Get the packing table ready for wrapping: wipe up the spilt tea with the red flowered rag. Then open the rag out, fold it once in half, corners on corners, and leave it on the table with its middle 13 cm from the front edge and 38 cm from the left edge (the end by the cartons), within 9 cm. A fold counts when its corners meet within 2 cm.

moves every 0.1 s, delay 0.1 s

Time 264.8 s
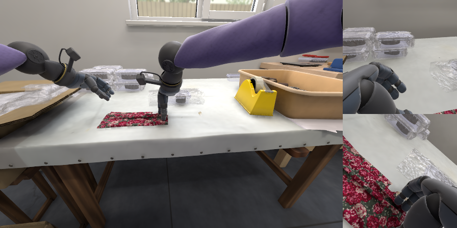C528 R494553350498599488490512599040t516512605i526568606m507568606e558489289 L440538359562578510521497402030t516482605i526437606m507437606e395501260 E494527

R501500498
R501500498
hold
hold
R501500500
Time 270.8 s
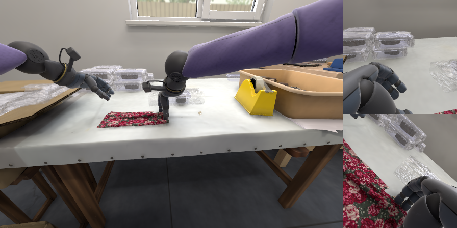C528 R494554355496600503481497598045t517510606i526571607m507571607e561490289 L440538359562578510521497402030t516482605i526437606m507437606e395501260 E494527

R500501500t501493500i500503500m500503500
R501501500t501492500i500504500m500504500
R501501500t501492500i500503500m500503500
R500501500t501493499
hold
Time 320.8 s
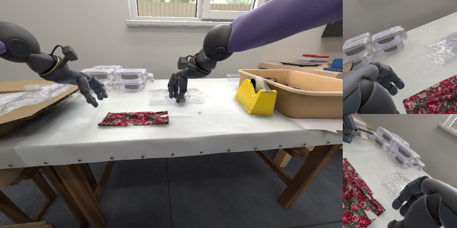C528 R505538354482598507460486591018t517523606i526557607m507557607e581472289 L439537347537593505513500401049t517492606i526427606m507427606e387494256 E494527

R504497496501500501500t500482500i500518500m500518500 L500498495502497502500t500517499i500482500m500483500
R508495493503499502500t500472500i500529500m500524501 L499497492504495505500t500518498i500482500m500484500
R512494489504498502500t501475499i500528500m500527500 L497496490507493508500m500487500
R516492488505497503500t500481497m500519499 L497495487509492510500
R517491487505497503500t500490498 L497494486509491510500
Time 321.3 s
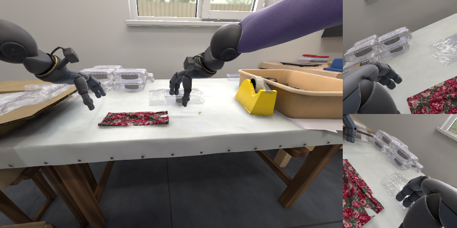C528 R509536351479597511459481589074t517496606i526586607m507586607e590473286 L437536344527595516521510403083t516510604i526409607m507409607e384495253 E494527

R517491486505497503500 L497494486510490510500
R517491485506497504500 L496494486510489511500
R517492486506497504500 L496495486510489511500e501504500
R517491486506497504500e523504487 L496494486510490511500
R517492486506497503500 L496494486510490511500
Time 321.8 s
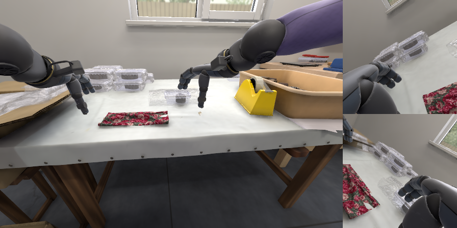C528 R518532344472594520455469584082t517489604i526592607m507592607e605476279 L434534337504593536535533412083t516511604i526408607m507408607e383497251 E494527

R517491486505498503500 L496495486510490511500
R518492486505498504500 L496496487510490511500
R518492486506497504500 L496495487510490511500
R517491487506497503500 L497495486510489511500
R516491487505497503500 L496495486510489511500
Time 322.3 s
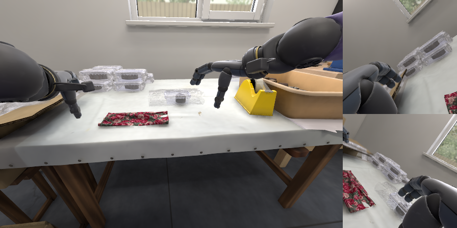C528 R527528337465589529454457577082t517489604i526592607m507592607e617480269 L431532331477583551542556429083t516511604i526408607m507408607e386502252 E494527

R517492487505497503500 L496495487510490511500
R517492486506497503500 L496496487510490511500
R516492486506497503500 L495497487510490511500
R516492487505497503500 L494496488510490511500
R513493490504498503500 L492497491510491511500
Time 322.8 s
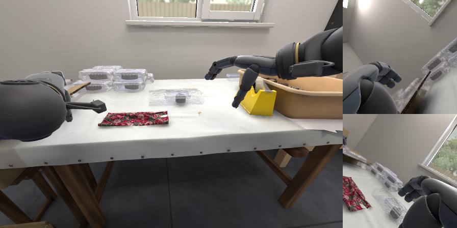C528 R536524330459584536452447570082t517489604i526592607m507592607e627483258 L428529324451564559540576449083t516511604i526408607m507408607e391507255 E494527

R509495493503499502500 L489499493511492510500e507519494
R505497495502499501500 L487501495511493509500e505524488
L485502497509495507500e503519489
L489501499507497505500e501511492
L492501499504498503500e501507495
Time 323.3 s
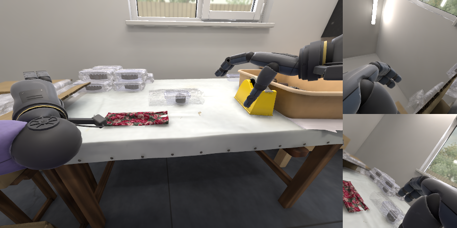C528 R540522328456581538452443567082t517489604i526592607m507592607e630484254 L421529322434544561532590470083t516511604i526408607m507408607e393515250 E494527

R500498499 L496499499502499502500e501503498
hold
L500499499
hold
hold
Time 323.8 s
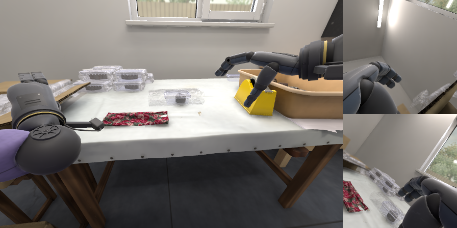C528 R540522328456581538452443567082t517489604i526592607m507592607e630483254 L420529322432541561530591473083t516511604i526408607m507408607e393516250 E494527

hold
R499499499
hold
hold
hold
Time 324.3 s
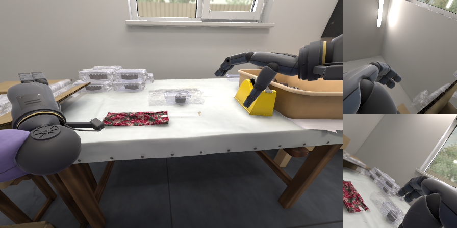C528 R540522328456581538452443567082t517489604i526592607m507592607e629484254 L420529322432541561530591472083t516511604i526408607m507408607e393516250 E494527

hold
hold
hold
hold
hold
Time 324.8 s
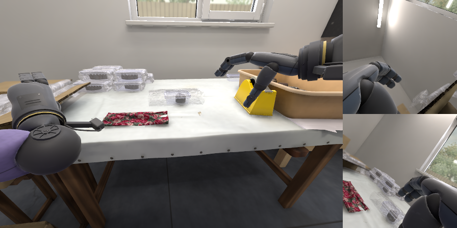C528 R540522328456581538452443567082t517489604i526592607m507592607e629484254 L420529322432541561530591472083t516511604i526408607m507408607e393516250 E494527

hold
hold
hold
hold
hold
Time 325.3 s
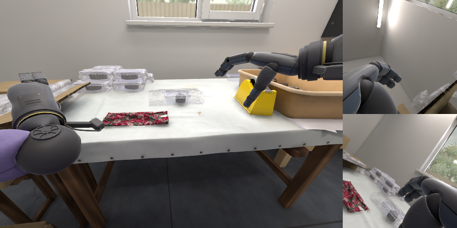C528 R540522328456581538452443567082t517489604i526592607m507592607e629484254 L420529322432541561530591472083t516511604i526408607m507408607e393516250 E494527

hold
hold
hold
hold
hold
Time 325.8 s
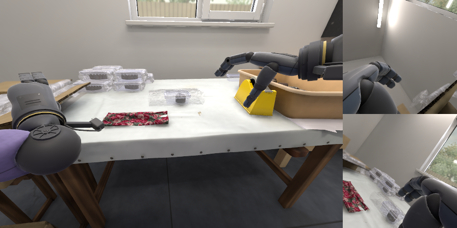C528 R540522328456581538452443567082t517489604i526592607m507592607e629484254 L420529322432541561530591472083t516511604i526408607m507408607e393516250 E494527

hold
hold
hold
hold
hold
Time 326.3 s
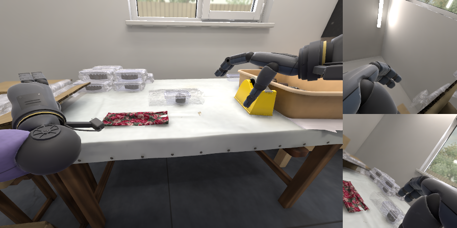C528 R540522328456581538452443567082t517489604i526592607m507592607e629484254 L420529322432541561530591472083t516511604i526408607m507408607e393516250 E494527

hold
hold
hold
hold
hold
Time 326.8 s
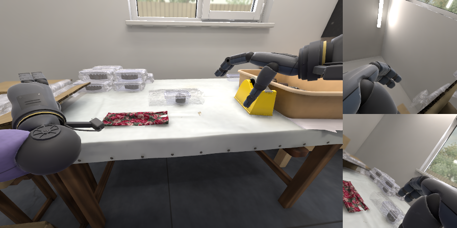C528 R540522328456581538452443567082t517489604i526592607m507592607e629484254 L420529322432541561530591472083t516511604i526408607m507408607e393516250 E494527

hold
hold
hold
hold
hold
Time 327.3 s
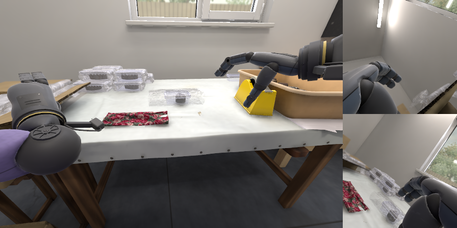C528 R540522328456581538452443567082t517489604i526592607m507592607e629484254 L420529322432541561530591472083t516511604i526408607m507408607e393516250 E494527

hold
hold
hold
hold
hold
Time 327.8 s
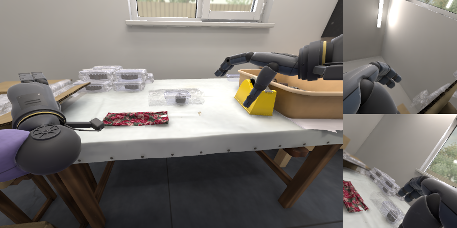C528 R540522328456581538452443567082t517489604i526592607m507592607e629484254 L420529322432541561530591472083t516511604i526408607m507408607e393516250 E494527

hold
hold
hold
hold
hold
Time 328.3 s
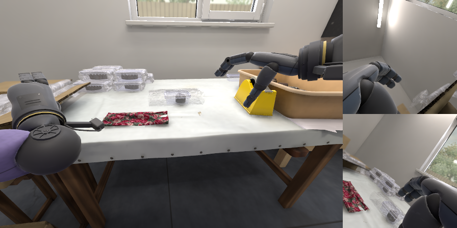C528 R540522328456581538452443567082t517489604i526592607m507592607e629484254 L420529322432541561530591472083t516511604i526408607m507408607e393516250 E494527

hold
hold
hold
hold
hold
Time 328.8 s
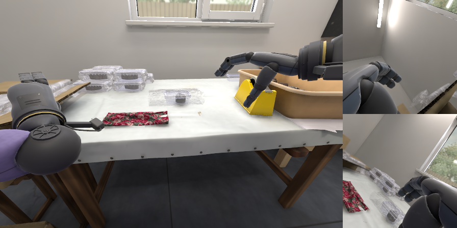C528 R540522328456581538452443567082t517489604i526592607m507592607e629484254 L420529322432541561530591472083t516511604i526408607m507408607e393516250 E494527

hold
hold
hold
hold
hold
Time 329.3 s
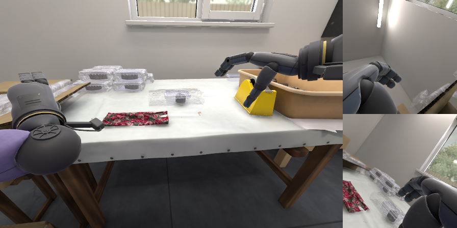C528 R540522328456581538452443567082t517489604i526592607m507592607e629484254 L420529322432541561530591472083t516511604i526408607m507408607e393516250 E494527

hold
hold
hold
hold
hold
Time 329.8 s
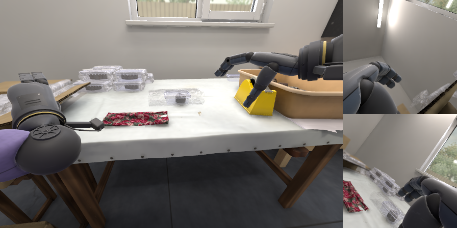C528 R540522328456581538452443567082t517489604i526592607m507592607e629484254 L420529322432541561530591472083t516511604i526408607m507408607e393516250 E494527

hold
hold
hold
hold
hold
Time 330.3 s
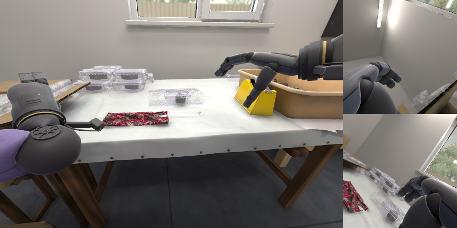C528 R540522328456581538452443567082t517489604i526592607m507592607e629484254 L420529322432541561530591472083t516511604i526408607m507408607e393516250 E494527

hold
hold
hold
hold
hold
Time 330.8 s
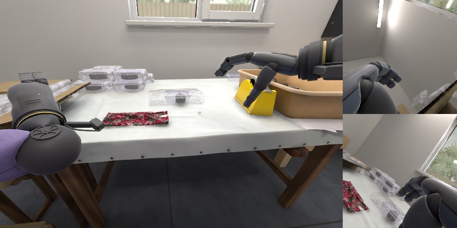C528 R540522328456581538452443567082t517489604i526592607m507592607e629484254 L420529322432541561530591472083t516511604i526408607m507408607e393516250 E494527

L497500500
L493501502e499505495
L489502503e498508491
L486502504e497508490
L485502507e498507490
